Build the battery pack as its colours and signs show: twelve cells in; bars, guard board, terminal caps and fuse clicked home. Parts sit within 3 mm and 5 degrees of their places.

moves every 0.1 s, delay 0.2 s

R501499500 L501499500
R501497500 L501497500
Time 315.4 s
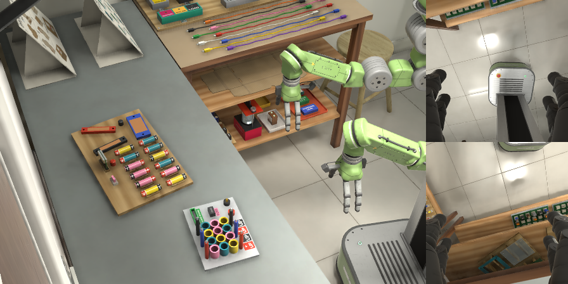C545 R566838629500600500516500401126t518426647i518574647m482574647r482426647e640797634 L602838536500600500484500599126t518574647i518426647m482426647r482574647e674803538

R501491500e499492500 L501491500e499492500
R501483500e499484500 L501483500e499484500
R501475500e499477500 L501475500e499479500
R502474500e499476500 L502474500e499477500
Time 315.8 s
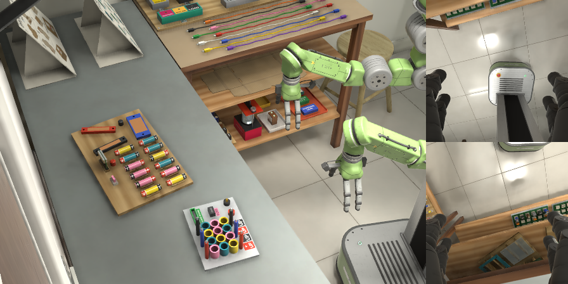C545 R566834629500600500516500401126t518426647i518574647m482574647r482426647e640793634 L602835536500600500484500599126t518574647i518426647m482426647r482574647e674799538

R502475500e499476500 L502475500e499478500
R501476500e499477500 L501476500e499478500
R501476500e499477500 L501476500e499478500
R501477500e499477500 L501477500e499478500
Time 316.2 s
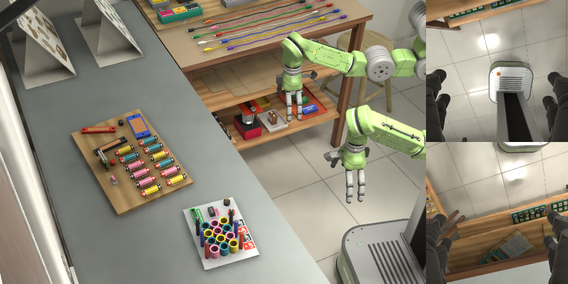C545 R566824629500600500516500401126t518426647i518574647m482574647r482426647e640783634 L602824536500600500484500599126t518574647i518426647m482426647r482574647e674789538

R501482500e500480500 L501482500e500480500
R501490500 L501490500
hold
Re500500500 Le499500500
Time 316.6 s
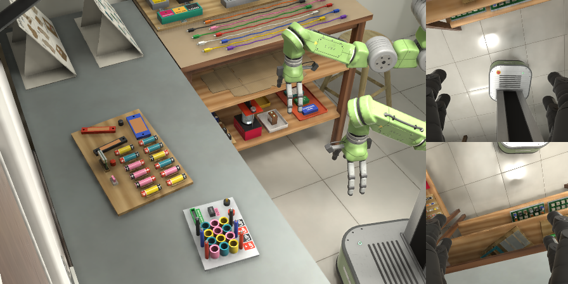C545 R566817629500600500516500401126t518426647i518574647m482574647r482426647e640775634 L602817536500600500484500599126t518574647i518426647m482426647r482574647e674782538

hold
hold
hold
Rt500497499i500503499m500503499r500497499
Rt500489494i500511494m500511494r500489494
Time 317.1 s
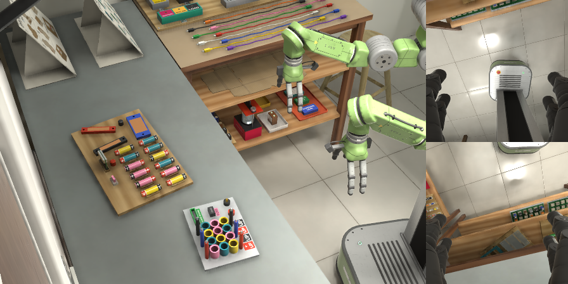C545 R566817629500600500516500401126t518426647i518574647m482574647r482426647e640775634 L602817536500600500484500599126t518574647i518426647m482426647r482574647e674782538

Rt500480487i500521488m500521488r500479488
Rt500477483i500524484m500524484r500476484
Rt500482485i500519486m500519486r500481486
Rt500491492
Ri500505496m500505496r500495496
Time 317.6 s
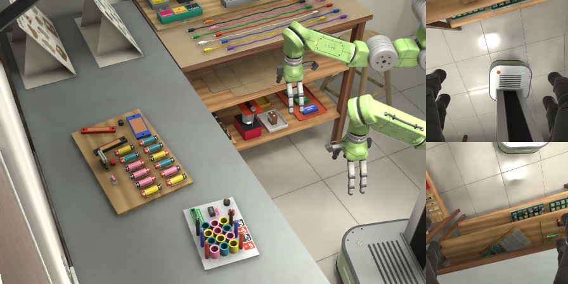C545 R566817629500600500516500401126t518404632i518595635m482595635r482405635e640775634 L602817536500600500484500599126t518574647i518426647m482426647r482574647e674782538

hold
Rt500502501i500499501m500499501r500501501
R499502507503498501500t500507505i500491505m500491505r500509505 L497500496500499500500
R496505517507495503500t500512510i500487509m500487509r500513509 L490500492500498500500
R492509533513490506500t500512509i500487508m500487508r500513508 L480500483500496500500
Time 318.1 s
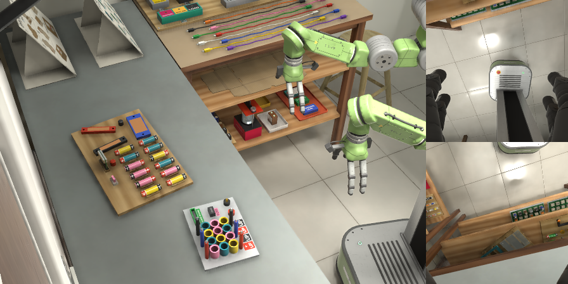C545 R566817629500600500517500401126t518400628i518601630m482601630r482399630e640775634 L602817536500600500484500599126t518574647i518426647m482426647r482574647e673782538

R488511549519485508500t500512510i500489508m500489508r500511508 L472501475500493500500
R486509565528479508500t500512508i500490506m500490506r500510506 L474501465500490501500e474496489
R486505578536475508500t500511507i500487508m500487508r500513508 L482500457500488501500
R490495580540473506500t500511506i500487506m500487506r500513506 L496500453500487501500
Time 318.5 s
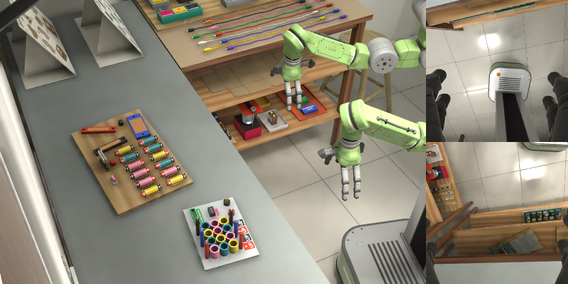C545 R561821646490597521532523408126t518414640i518586640m482586640r482414640e643781636 L592817528501600500476500597126t518574647i518426647m482426647r482574647e663780535

R495485575542473503500t500509503i500488504m500488504r500512504 L507499452499487501500
R498475567544475499500t500507502i500489502m500489502r500511502e526513503 L512499460499489501500
R498468557545477496500t500505501i500489501m500489501r500511501 L510499473499493501500
R497461547546478493500t500504500i500488500m500488500r500512500 L506500485499496500500
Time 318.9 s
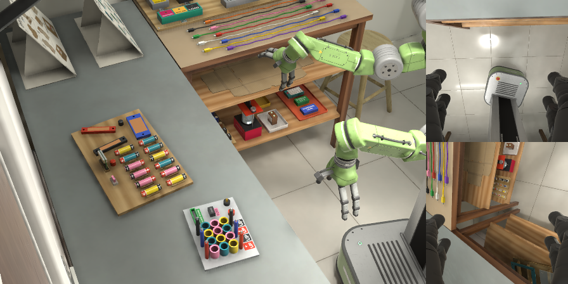C545 R556818679468572561558566452126t518428646i518571646m482571646r482429646e653788637 L591818509500600501459500591126t518574647i518426647m482426647r482574647e661780529

R496458537546480491500t500505500i500489500m500489500r500511500 L502500495
R494452526546482489500t500509500i500489500m500489500r500511500
R492449517546483487500t500510500i500489500m500489500r500511500 L500499501500500500500
R489446508546485486500t500510500i500489500m500489500r500511500
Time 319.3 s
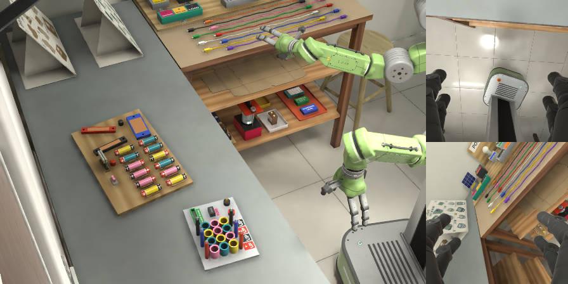C545 R553800698451529582571568518107t518434647i518557647m482557647r482443647e661792638 L593818503500600500454500589126t518574647i518426647m482426647r482574647e661780528

R486445500546487485500t500509500i500489500m500489500r500511500
R484449492547489484500t500509500i500488500m500488500r500512500
R483453486547490483500t500509500i500488500m500488500r500512500
R484462479547491482500t500509500i500488500m500488500r500512500
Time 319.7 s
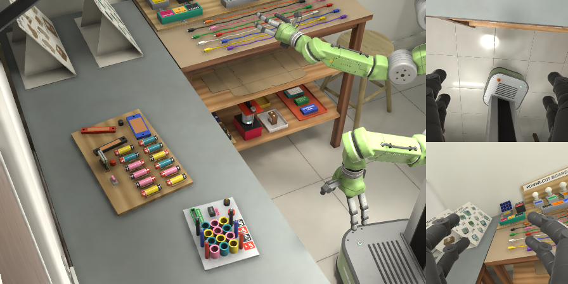C545 R547777700436489576572524565082t518447647i518544647m482544647r482456647e663793639 L593817503500600500454500589126t518574647i518426647m482426647r482574647e661780528

R485469475546492482500t500510500i500488500m500488500r500512500
R485478471546493483500t500509500i500488500m500488500r500512500
R486486469546493483500t500511500i500489500m500489500r500511500
R489495472541495484500t500512500i500494500m500494500r500506500
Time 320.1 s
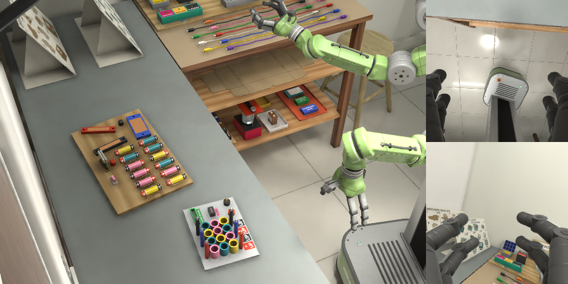C545 R540762691422464551562460568056t518458647i518530647m482530647r482470647e663797640 L592817503500600500454500589126t518574647i518426647m482426647r482574647e661780528

R493502478532496487500t500512500i500496500m500496500r500504500
R494504481526496489500t500510499
R495505481526496490500t500508498i500486496m500486496r500514496e493521504
R495514477533495487500t500504500i500499500m500499500r500501500
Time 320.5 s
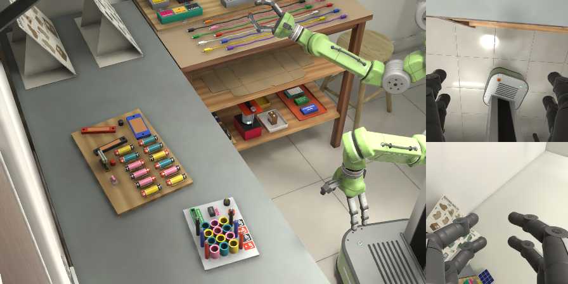C545 R535761679411462524545419538034t518472647i518522647m482522647r482478647e660811641 L593817503500600500454500589126t518574647i518426647m482426647r482574647e661780528

R497524473541493484500t500506499i500492498m500492498r500507498
R500532474545492482500t500501501i500506502m500506502r500494502
R503541477545491481500i500505501m500505501
R507548482545490481500r500495501
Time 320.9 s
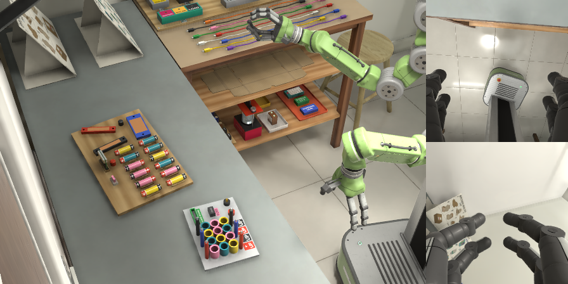C545 R532768669403474501526404494020t518480646i518515645m482515645r482484645e660815642 L592817503500600500454500589126t518574647i518426647m482426647r482574647e661780528

R511554487544489480500
R518558494544488479500i500501500m500501500
R525560499543486478500
R533562506541484477500
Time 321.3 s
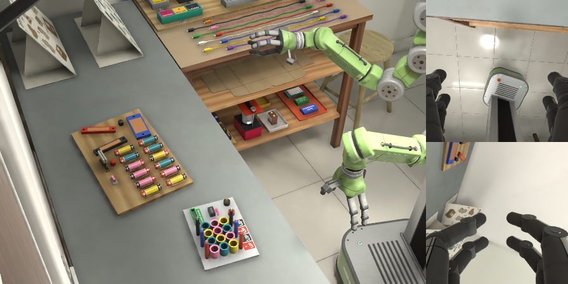C545 R536790661402508480506422437026t518479647i518521647m482521647r482480647e661816643 L592817503500600500454500589126t518574647i518426647m482426647r482574647e661780528

R539562510539483476500
R542555513534484478500
R540544513528486481500
R533531510519490485500
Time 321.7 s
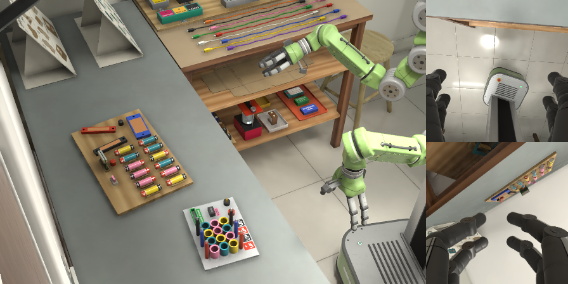C545 R550817664417550477508469405026t518479647i518521647m482521647r482479647e664816643 L593817503500600500454500589126t518574647i518426647m482426647r482574647e661780528

R525520506512493489500
R514509502506497494500
R506503500
R501500500500500499500
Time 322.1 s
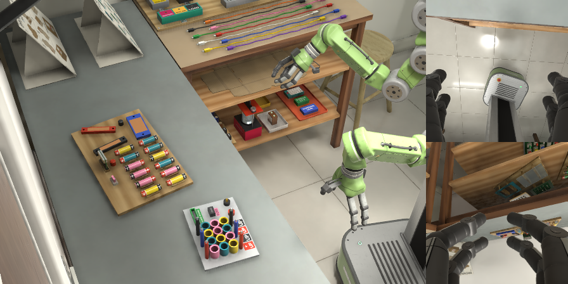C545 R563829668431570481517491402026t518479647i518521647m482521647r482479647e666816642 L593817503500600500454500589126t518574647i518426647m482426647r482574647e661780528

hold
hold
hold
hold
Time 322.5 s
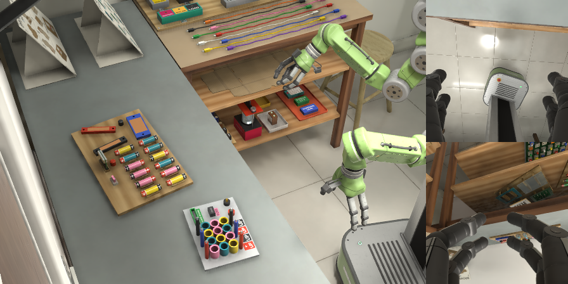C545 R563830668432571482517491402026t518479647i518521647m482521647r482479647e666816642 L592817503500600500454500589126t518574647i518426647m482426647r482574647e661780528

R502499499 L502499500
hold
L502499499
R501499500
hold
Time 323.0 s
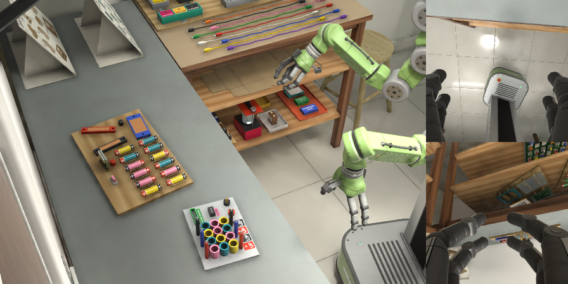C545 R563830667432571482517491402026t518479647i518521647m482521647r482479647e666816642 L593817503500600500454500589126t518574647i518426647m482426647r482574647e661780528

hold
B502499503
B507496511
R501499500 B515492523
B523487536
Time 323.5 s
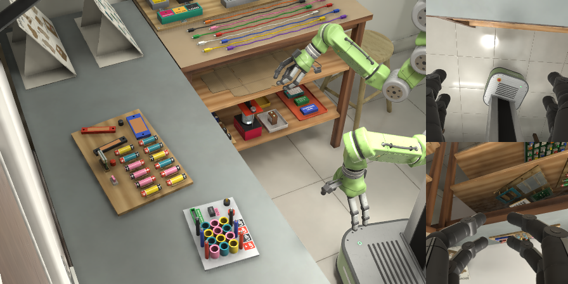C545 R562829666432571481518491402026t518479647i518521647m482521647r482479647e664816642 L593817502500600500453500588126t518574647i518426647m482426647r482574647e661780528

B530484547
B537481557
B543478566
B547476572
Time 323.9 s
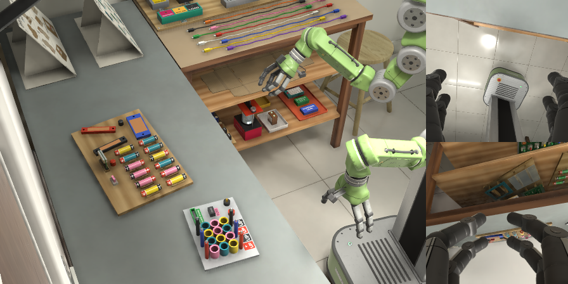C545 R540829651435571472531491405026t518479647i518521647m482521647r482479647e645816640 L593817493500600500442500581126t518574647i518426647m482426647r482574647e657780527

B549475577
B551475580
B552475580
B551475579
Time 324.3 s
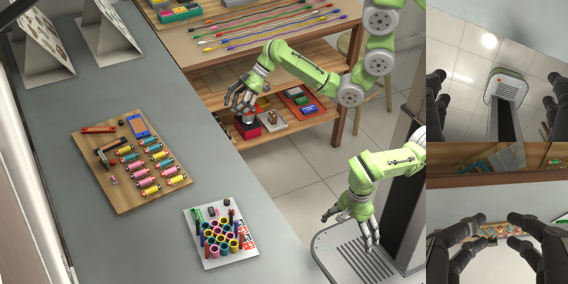C545 R508830620443571459551491414026t518479647i518521647m482521647r482479647e614816633 L594817477500600500426500567126t518574647i518426647m482426647r482574647e650780524

B549476576
B545478570
B540480562
B534482553
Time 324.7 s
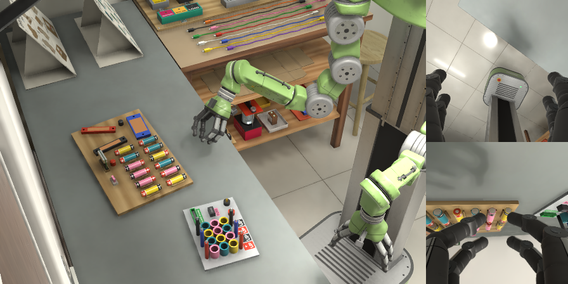C545 R484830582453571447568491428026t518479647i518521647m482521647r482479647e585816618 L599817462500600500413500549126t518574647i518426647m482426647r482574647e643780520

B527486542
B519490531
L503499502 B511494519
hold
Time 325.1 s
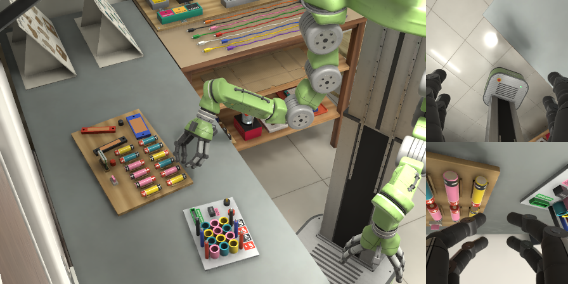C545 R474830558461571442577491437026t518479647i518521647m482521647r482479647e570816606 L604817453500600500407500537126t518574647i518426647m482426647r482574647e641780517

hold
hold
hold
hold
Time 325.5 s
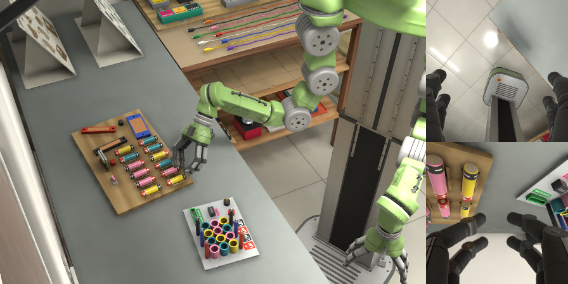C545 R474829556461571441578491438026t518479647i518521647m482521647r482479647e568816605 L606817453500600500407500536126t518574647i518426647m482426647r482574647e640780517

hold
hold
hold
hold
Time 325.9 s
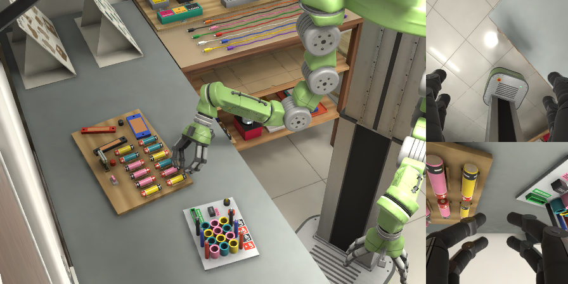C545 R474830555461571441578491438026t518479647i518521647m482521647r482479647e568816605 L605817452500600500407500536126t518574647i518426647m482426647r482574647e640780517

hold
R497499509500502500500
R491499518500505500500
R483500533501508499500
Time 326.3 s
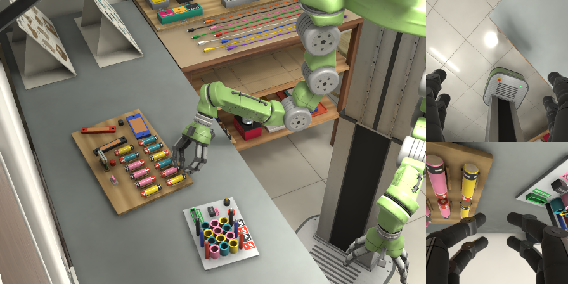C545 R474829557461571441577491437026t518479647i518521647m482521647r482479647e568816605 L606817453500600500407500536126t518574647i518426647m482426647r482574647e640780517

R477501545501512499500
R474503553501514500500
R473505554500515501500
R474506552500514501500
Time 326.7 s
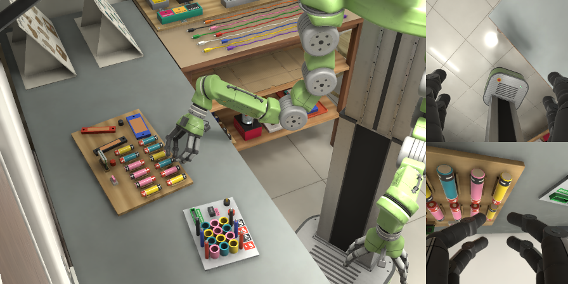C545 R464830574453572448567491426026t518479647i518521647m482521647r482479647e565815606 L605817452500600500407500536126t518574647i518426647m482426647r482574647e640780517

R477508547500512501500
R483506535500510501500
R490504522500507501500
R496502510
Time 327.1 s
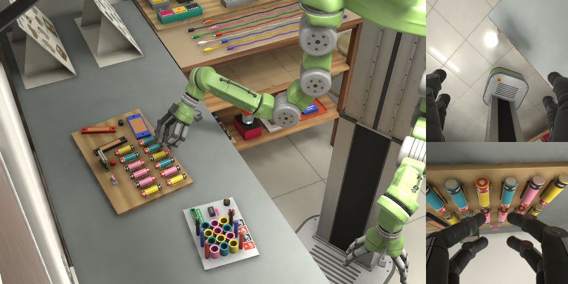C545 R454833593444571456554491416026t518479647i518521647m482521647r482479647e561815609 L605817453500600500407500536126t518574647i518426647m482426647r482574647e640780517

hold
hold
hold
R501499501
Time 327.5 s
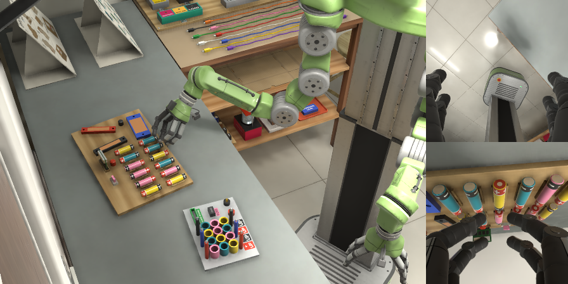C545 R453834595443570458551491415026t518479647i518521647m482521647r482479647e561815609 L605817453500600500407500536126t518574647i518426647m482426647r482574647e640780517

R501500501
R501503499
R502508498
R502516496
R502522495
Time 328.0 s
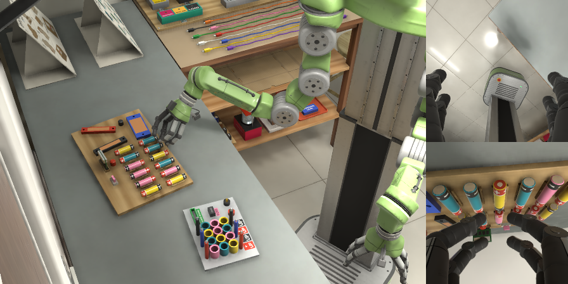C545 R453835595443570458551491415026t518479647i518521647m482521647r482479647e561815609 L605817453500600500407500536126t518574647i518426647m482426647r482574647e640780517

R502523496
R502521498
R502514499
R501508500t500503500i500497500m500497500r500503500
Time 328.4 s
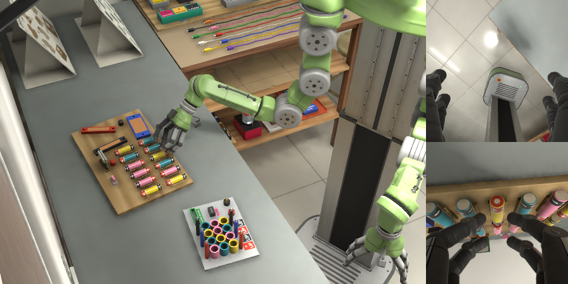C545 R453844593443571458551491415026t518479647i518521647m482521647r482479647e564816609 L605817453500600500407500536126t518574647i518426647m482426647r482574647e640780517

R501503500t500506500i500495500m500495500r500505500
R501503500i500495500m500495500
Rt500506500i500495500m500495500r500505500
Rt500506500i500500499m500495500r500505500
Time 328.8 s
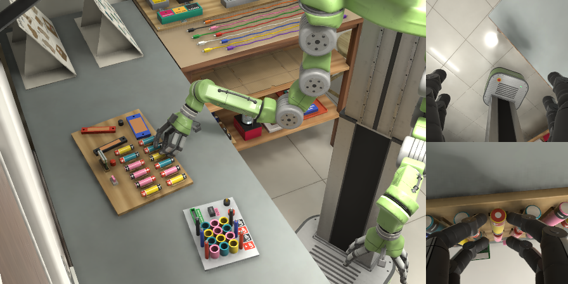C545 R453847593442570458551492415021t518481647i518519647m482518647r482482647e564817608 L605817453500600500407500536126t518574647i518426647m482426647r482574647e640780517

Rt501506499i500500499m500495500r500505500
Rt501510495i500484494m500487494r500513494
Rt501518491i500471488m500477488r500523488
Rt501518491i500470487m500478488r500522488
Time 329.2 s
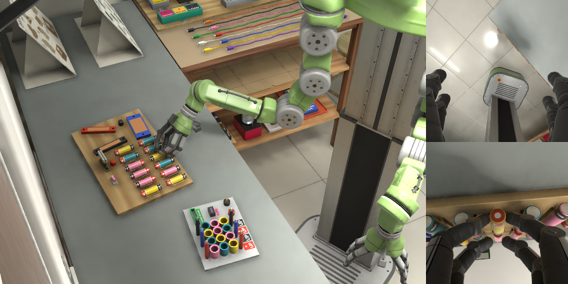C545 R453847593442570459551492414018t518485647i518519647m482512647r482488647e564817608 L605817453500600500407500536126t518574647i518426647m482426647r482574647e640780516

Rt500519490i500468483m500480488r500520488
Rt500520490i500467483m500479488r500520488
R501501501m500480488
R501496501i500467482m500479488r500520488
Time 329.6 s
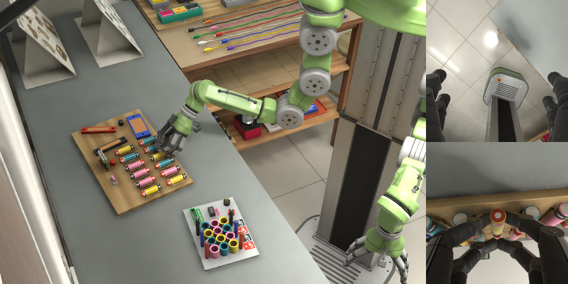C545 R453847593442570458551492415014t518487646i518517646m482505643r482495643e564817608 L606817453500600500407500536126t518574647i518426647m482426647r482574647e640780517

R501488499499501499500i500467482
R499473494497504498500t500516492i500470485m500483490r500517490
R499462486494509496500t500510496i500479491m500491496r500508496
R498459472488516492500t500508497i500482493m500494497r500506497
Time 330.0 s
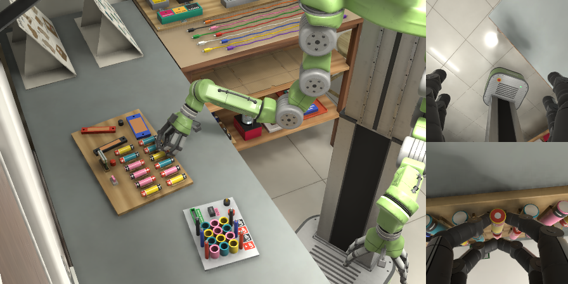C545 R453844592443571458550490414013t518488645i518516646m482505643r482495643e563816608 L605817453500600500407500536126t518574647i518426647m482426647r482574647e640780517

R498464458482523488500t500512495i501479491m500490495r500510495
R498473447477529484500t500515493i501476489m500487493r500514493
R500481442474533482500t500518492i501473487m500484491r500516491
R503484440472535482500t500520490i501470485m500481489r500519489
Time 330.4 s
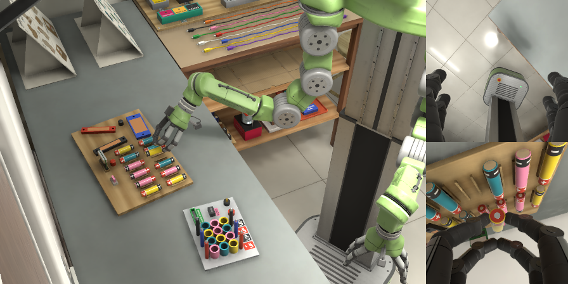C545 R452829579441571460523468408014t518486646i518516646m482506643r482494643e559813605 L605817453500600500407500536126t518574647i518426647m482426647r482574647e640780517

R508485442471536482500t500522489i501468483m500479488r500521488
R513485445471537482500i501468483
R517486447471536482500t500521489i501469483r500520488e497496482
R521486449471536483500i501469483m500480488e499497482
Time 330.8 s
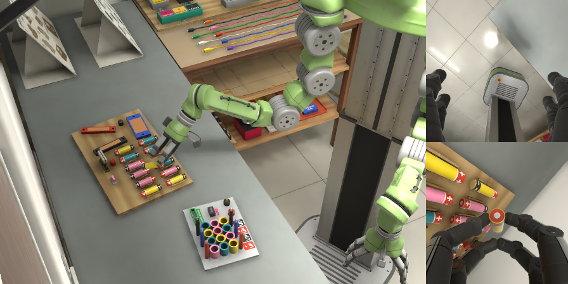C545 R453823554441571463467436431013t518486646i518516646m482505643r482495643e557811599 L605817452500600500407500536126t518574647i518426647m482426647r482574647e640780517

R525486451471536483500e500497482
R529485453471536483500
R534486455470537483500t500521489i501468482m500479487r500521487
R538486458470537484500i501467482
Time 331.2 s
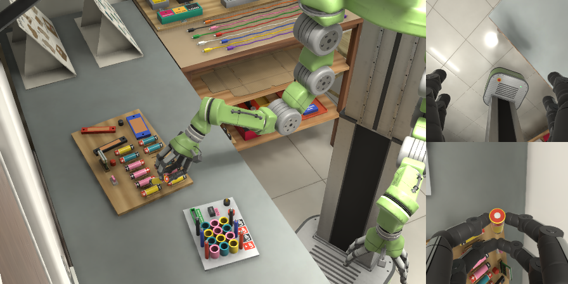C545 R462817532439571465427432488013t519486646i518516646m482505643r482495643e557809591 L605817453500600500407500536126t518574647i518426647m482426647r482574647e640780517

R543486460470536484500
R547488463470536484500i501467482
R548491466471535485500t500522489i501467482
R543501471475531487500i501467482
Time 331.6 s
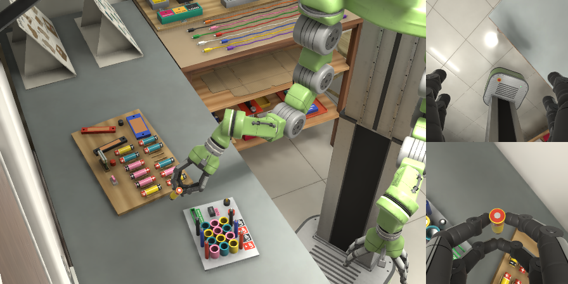C545 R479811514438571467425459553013t519486646i518516646m482505643r482495642e561807585 L605817452500600500407500536126t518574647i518426647m482426647r482574647e640780517

R537510476479525489500i501467482
R526516485485517493500i502467482
R516515492491510496500i502467482
R507509498496504498500t500519491i502471485m500482490r500518490
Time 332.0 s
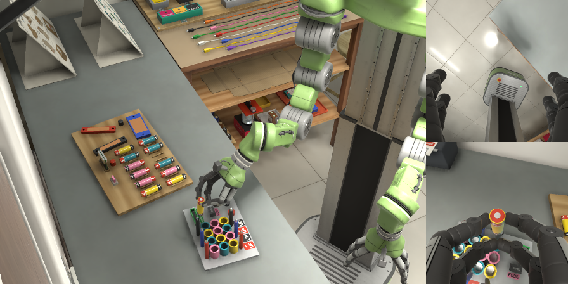C545 R496813503437571469451494587013t519486646i518516646m482505643r482495642e566807582 L606817452500600500407500536126t518574647i518426647m482426647r482574647e640780517

R502503500t500512495i502480491m500491496r500509496
Rt500509497i502484494m500495498r500505498
Ri502484494r500505498
Ri502485494
